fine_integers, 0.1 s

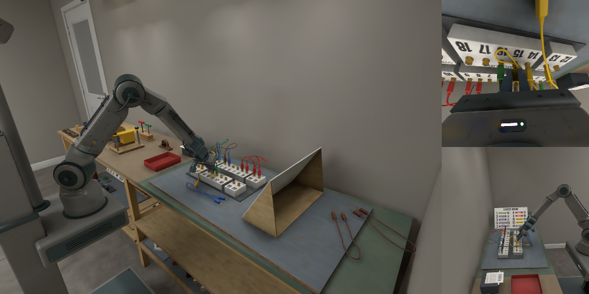R 613 -171 88, 58 16 -80, -27 96 0, 12. Base. Camera -138 -967 629, 67 65 -36, 68 -73 -4
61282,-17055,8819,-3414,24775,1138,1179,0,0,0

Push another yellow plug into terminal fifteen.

61289,-17048,7355,-3413,24861,1129,0,8,0,3
